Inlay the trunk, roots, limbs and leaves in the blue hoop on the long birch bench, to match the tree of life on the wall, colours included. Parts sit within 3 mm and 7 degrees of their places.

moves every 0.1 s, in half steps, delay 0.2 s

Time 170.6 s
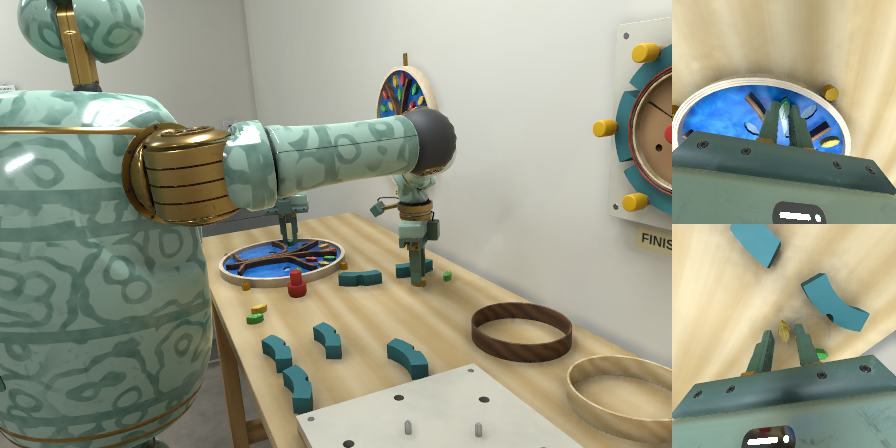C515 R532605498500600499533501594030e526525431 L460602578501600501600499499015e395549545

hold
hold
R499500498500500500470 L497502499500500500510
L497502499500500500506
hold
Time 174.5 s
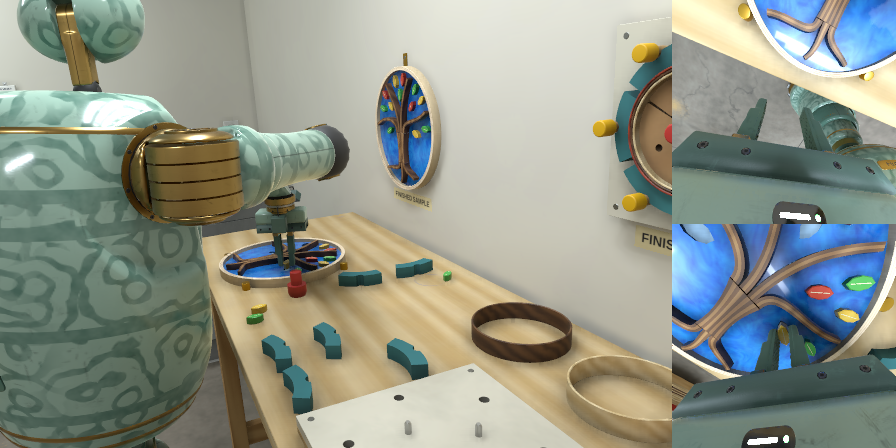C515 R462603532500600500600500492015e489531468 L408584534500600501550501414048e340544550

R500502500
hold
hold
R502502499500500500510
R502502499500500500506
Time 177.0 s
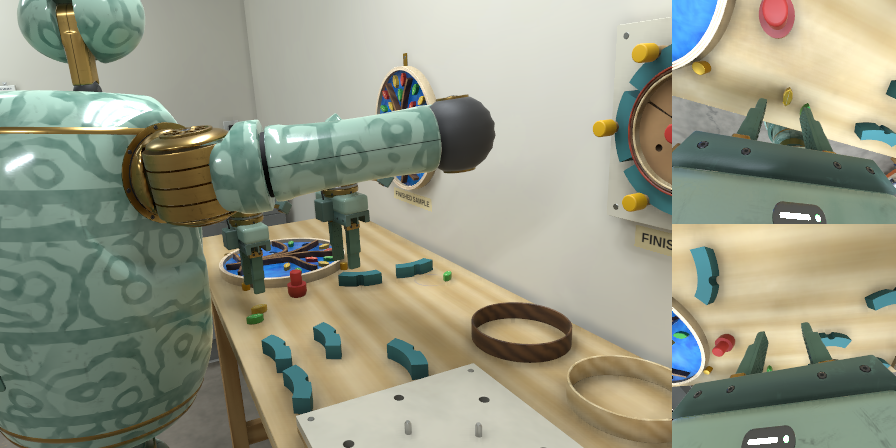C515 R499582464500600500539500408048e533521401 L451596481500600501545501410048e406556535

R564502377500556500500
R564502377497556499500
R564502380497554499500
R564500380497554499500
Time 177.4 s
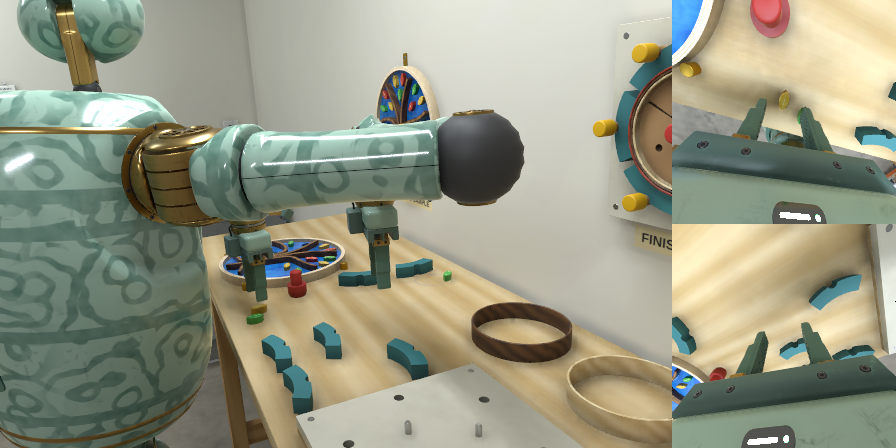C515 R512582439500600500501500400048e527523369 L451598481500600500544500410048e406557534

R565500379497556499500
R564502377498556501500
R564502377500556500500e416518412
R564500380499554498500
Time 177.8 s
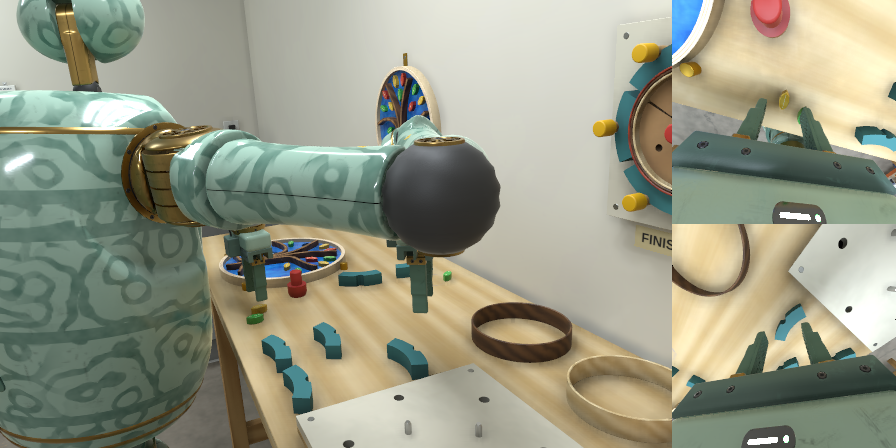C515 R525582415500600500462500407048e511526344 L451598481500600500544500410048e406557534

R564502380499554498500
R564504380497554499500
R562508381498554501500e450510469
R558512389500550500500
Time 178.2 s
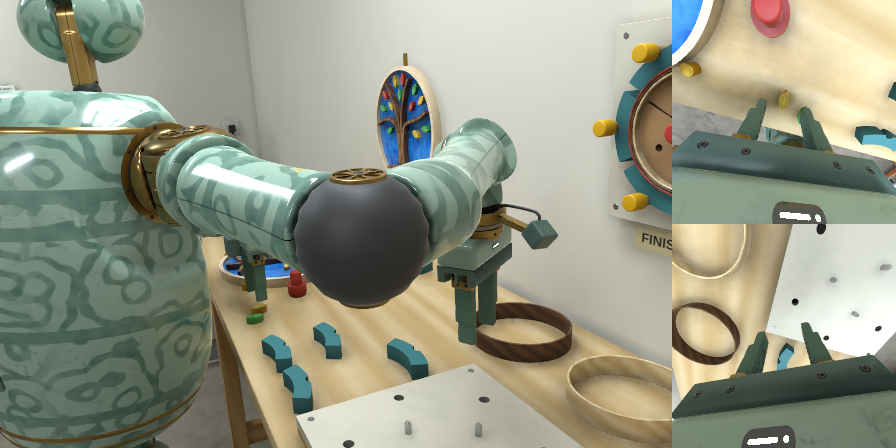C515 R538583391500600500430500428048e496528332 L451598481500600500544500410048e406557534

R548512410499540498500
R532510437497528499500
R518508466497516499500
R509504484
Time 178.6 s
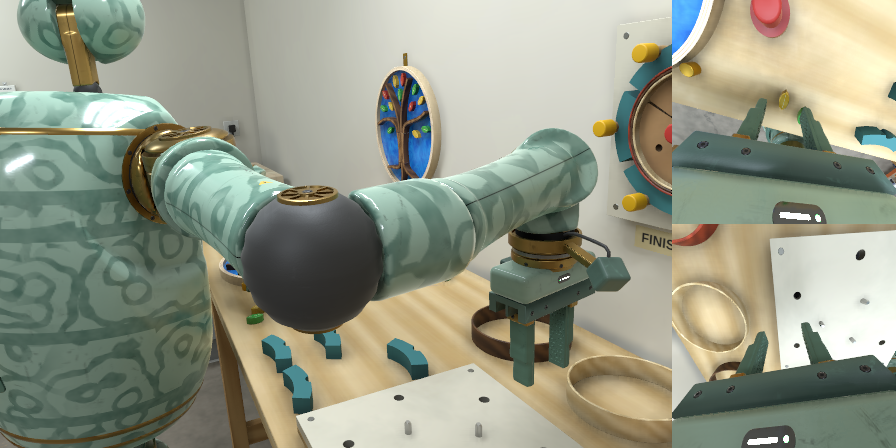C515 R548585372500600500413500451048e490530329 L451597481500600500544500410048e406557535

R501500494499502498500
hold
R500500500
hold
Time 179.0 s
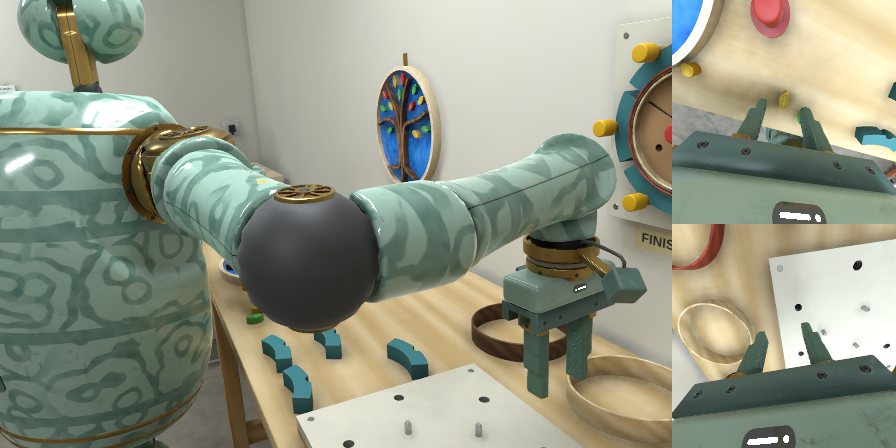C515 R549585370500600499411500454048e490530329 L451598481500600500544500410048e406557535

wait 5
L498500501
hold
hold
hold
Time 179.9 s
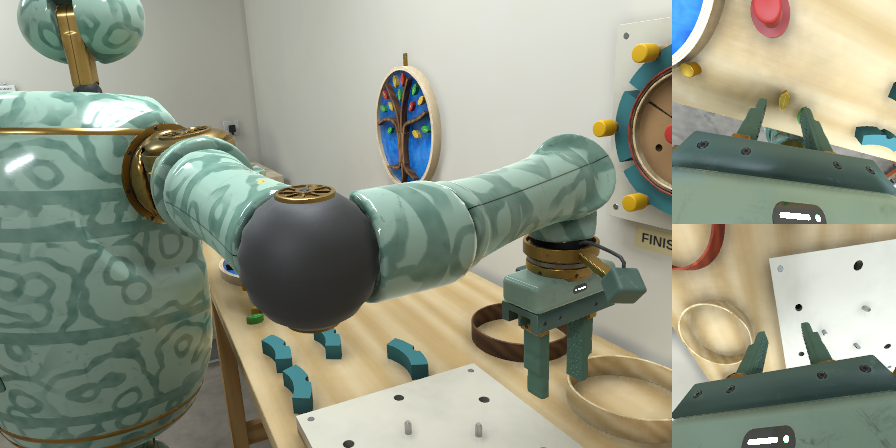C515 R549585370501600499411500454048e490530329 L451598481500600500544500410048e406557535

L500512500500502500482
L501524502e491528490
L501530502e487534487
L498528501
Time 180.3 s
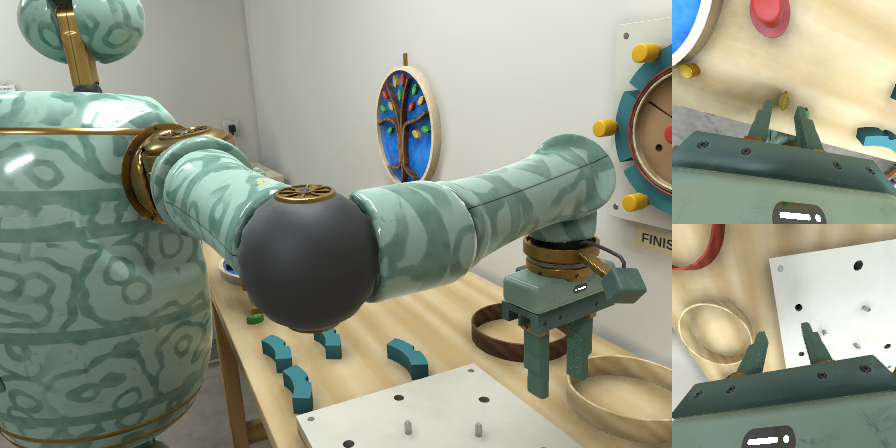C515 R549585370501600499411500454048e490529329 L451600481500600500544500410030e405560534

L498522501
L500514500
L499508498
L499502498
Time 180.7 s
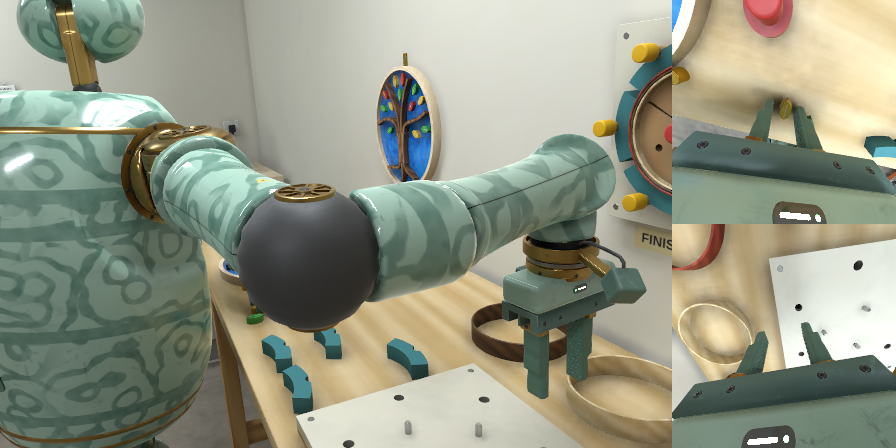C515 R549585370501600499411500454048e490529329 L451605481500600500544500410030e403564532

hold
hold
L500500500500500500470
hold
hold
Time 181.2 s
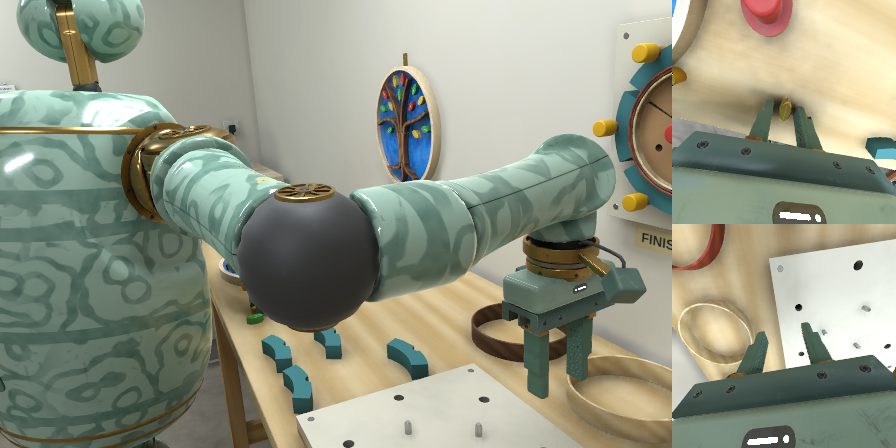C515 R549585370501600499411500454048e490529329 L451605481500600500544500410030e403565532

hold
L500494500
L500466500
L501436502
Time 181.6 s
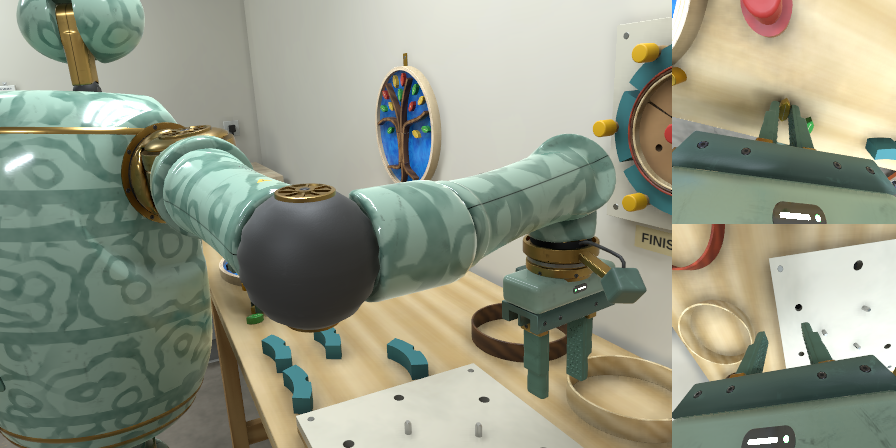C515 R549585370501600499411500454048e490529329 L451605481500600500544500410015e403564532

L502418513500496500500
L504418531500492500500e507430529
L508436562500484500500
L514460592500478500500
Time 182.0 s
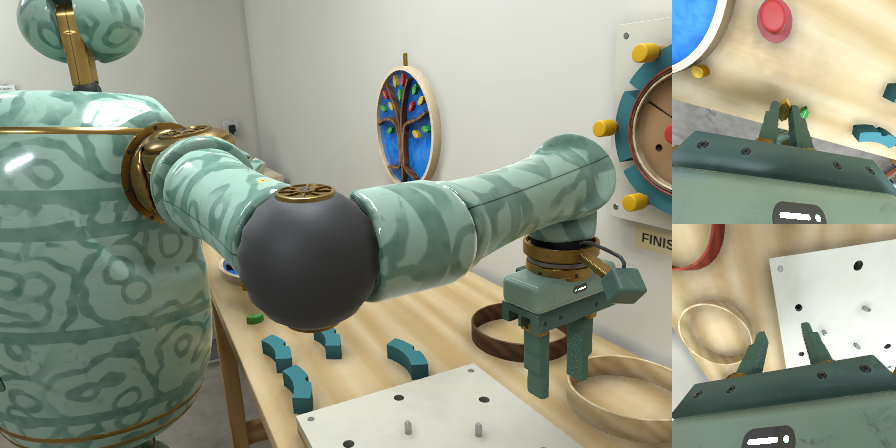C515 R549586370500600499411500454048e490529329 L452590484501600500546500411015e406551537

L517482611500472500500
L518494620500470500500e451498528
L518500623503468501500e456506520
L519502625503468501500
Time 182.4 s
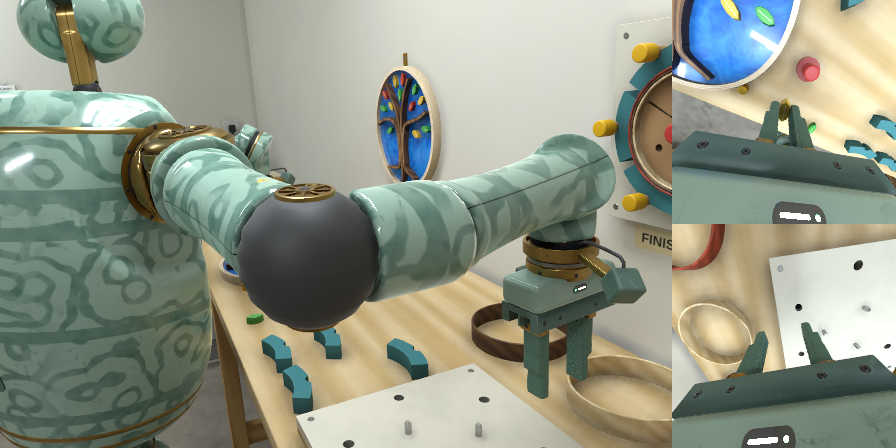C515 R549585370501600499411500454048e490529329 L455585505500600500562500421015e397546544

L519502625502470499500
L519502625502470499500
L519502625502468499500
L519502625502468499500
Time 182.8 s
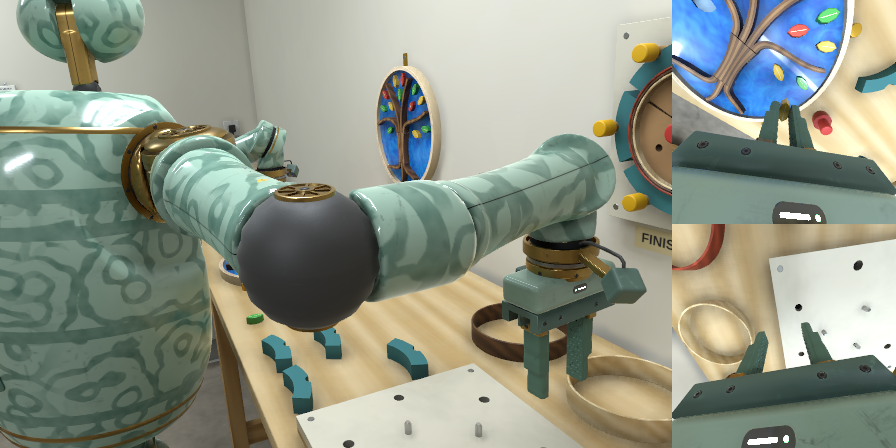C515 R549585370501600499411500454048e490529329 L460585531500600500578500437015e391547547

L518510623502470499500
L517522619504470499500
L515542601504474499500
L511554574503480501500
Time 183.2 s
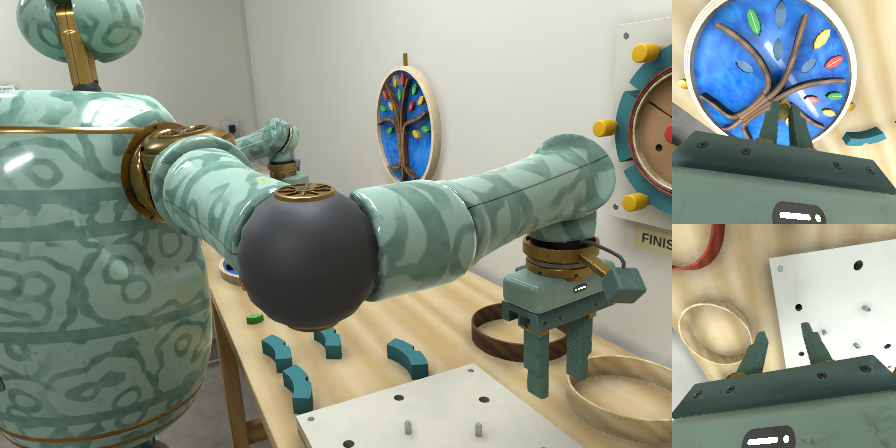C515 R549585370501600499411500454048e490529329 L464586557500600500590500456015e394546546

L506552544502488499500
L502542521
L502524506
hold
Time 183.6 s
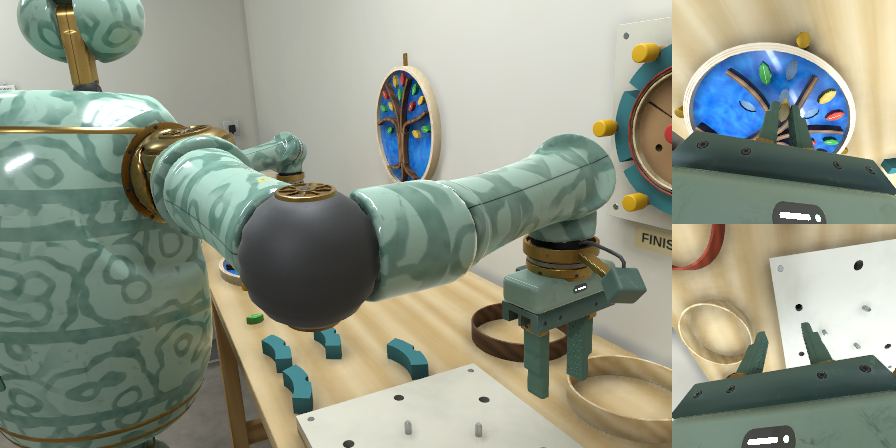C515 R549585370501600499411500454048e490529329 L465596568501600501594499465015e397549543

hold
hold
L499500498
hold
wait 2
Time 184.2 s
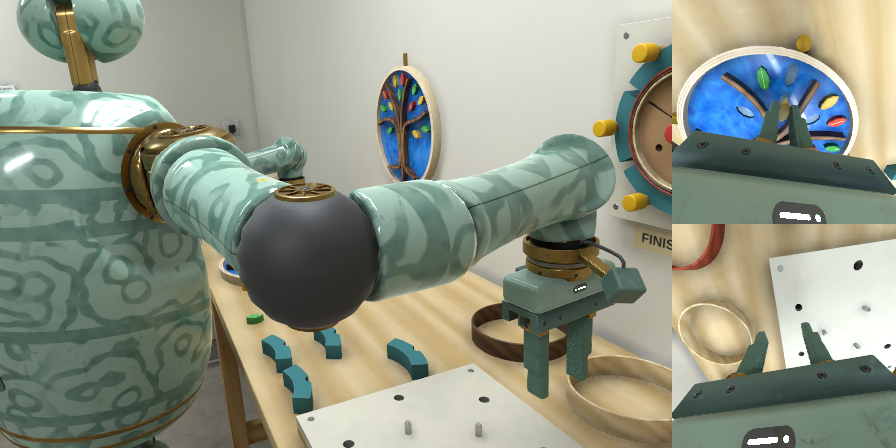C515 R549585370501600499411500454048e490529329 L466597568501600502594499465015e397550543

L497506499501498502500
L496512498
L496516498
L499514498
L499512498
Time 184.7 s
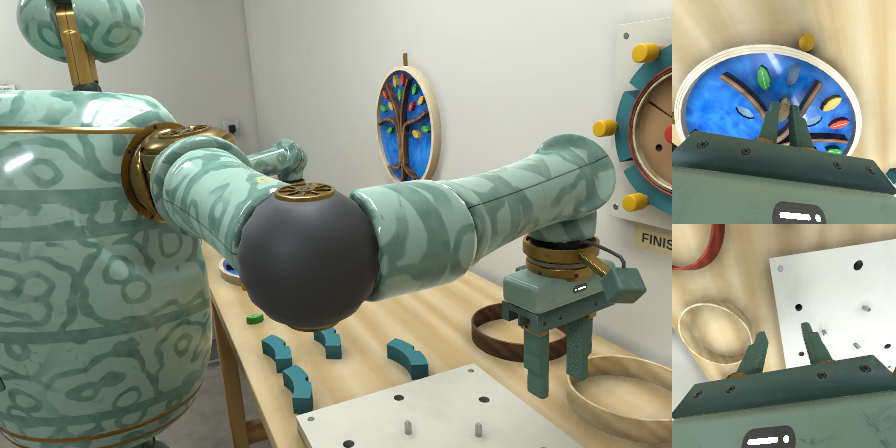C515 R549585370501600499411500454048e490529329 L465599568500600502594500466015e397551543

L501510497
L501512497
L500514500
hold
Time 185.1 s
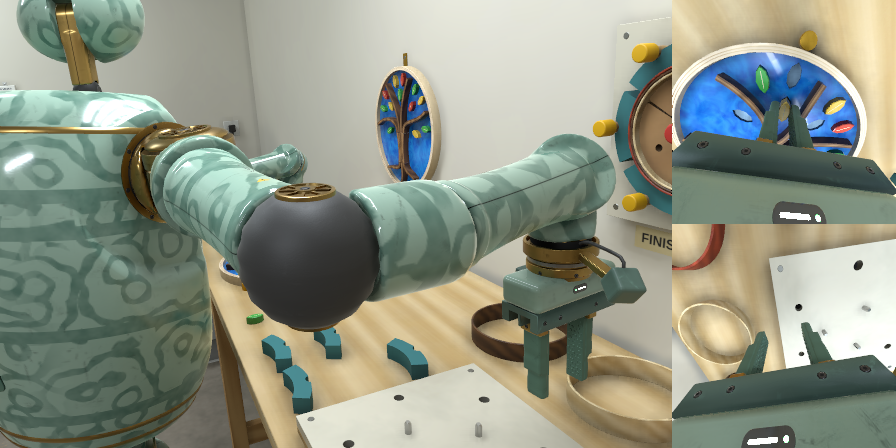C515 R549585370501600499411500454048e490529329 L465602568500600502594500466015e397552542

hold
L499504498498500501500
hold
hold
L500500500500500500500
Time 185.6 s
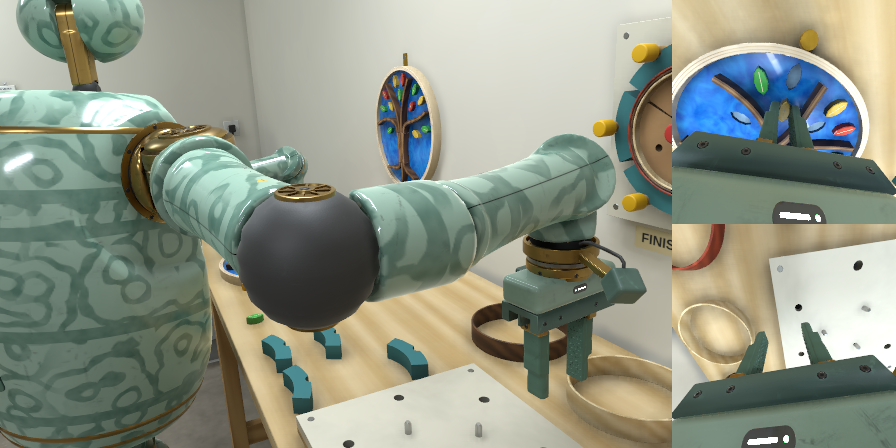C515 R549585370501600499411500454048e490529329 L465603568500600502594500466015e398553542

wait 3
L500500500500500500510
L500500500500500500504
L500498500
R504500492 L501478497
R509502482 L499454498
